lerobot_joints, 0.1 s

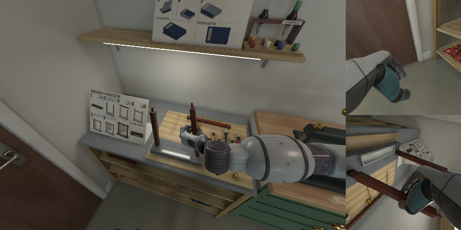R joints 67 56 -92 137 -10 -66 -4, 559 -129 1009, 86 -36 -35, 29 93 -24, 17, tips 21 41 152, 29 79 154, 6 80 154. L joints -6 24 -43 67 -42 -61 155, 215 324 365, 25 1 -97, -25 -97 -7, 40, tips 21 -27 153, 30 -88 154, 6 -88 155. Torso joints 553. Base. Camera 132 -2 1537, 72 -2 -70, -3 -100 0
{"right_j1.pos": 67.0, "right_j2.pos": 55.6, "right_j3.pos": -92.1, "right_j4.pos": 137.3, "right_j5.pos": -9.6, "right_j6.pos": -66.2, "right_j7.pos": -3.7, "right_grip.pos": 15, "right_thumb_x.pos": 20.9, "right_thumb_y.pos": 41.4, "right_thumb_z.pos": 152.3, "right_index_x.pos": 28.8, "right_index_y.pos": 78.9, "right_index_z.pos": 154.4, "right_middle_x.pos": 5.8, "right_middle_y.pos": 79.7, "right_middle_z.pos": 153.6, "left_j1.pos": -5.9, "left_j2.pos": 23.6, "left_j3.pos": -42.9, "left_j4.pos": 67.5, "left_j5.pos": -42.1, "left_j6.pos": -61.2, "left_j7.pos": 155.1, "left_grip.pos": 34, "left_thumb_x.pos": 21.5, "left_thumb_y.pos": -27.4, "left_thumb_z.pos": 153.4, "left_index_x.pos": 29.7, "left_index_y.pos": -88.5, "left_index_z.pos": 154.4, "left_middle_x.pos": 6.0, "left_middle_y.pos": -87.9, "left_middle_z.pos": 154.9, "t1.pos": 553.2, "forward.pos": 0.0, "left.pos": 0.0, "turn_left.pos": 0.0}

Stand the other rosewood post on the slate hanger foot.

{"right_j1.pos": 61.3, "right_j2.pos": 58.4, "right_j3.pos": -92.2, "right_j4.pos": 139.1, "right_j5.pos": -24.4, "right_j6.pos": -64.8, "right_j7.pos": 1.9, "right_grip.pos": 3, "right_thumb_x.pos": 24.8, "right_thumb_y.pos": 74.4, "right_thumb_z.pos": 138.3, "right_index_x.pos": 28.9, "right_index_y.pos": 53.0, "right_index_z.pos": 144.4, "right_middle_x.pos": 6.4, "right_middle_y.pos": 67.7, "right_middle_z.pos": 148.7, "left_j1.pos": -5.9, "left_j2.pos": 23.6, "left_j3.pos": -42.9, "left_j4.pos": 67.4, "left_j5.pos": -42.0, "left_j6.pos": -61.2, "left_j7.pos": 155.1, "left_grip.pos": 34, "left_thumb_x.pos": 21.6, "left_thumb_y.pos": -27.3, "left_thumb_z.pos": 153.5, "left_index_x.pos": 29.7, "left_index_y.pos": -88.0, "left_index_z.pos": 154.6, "left_middle_x.pos": 5.9, "left_middle_y.pos": -88.2, "left_middle_z.pos": 154.5, "t1.pos": 553.2, "forward.pos": 0.0, "left.pos": -0.1, "turn_left.pos": 0.0}
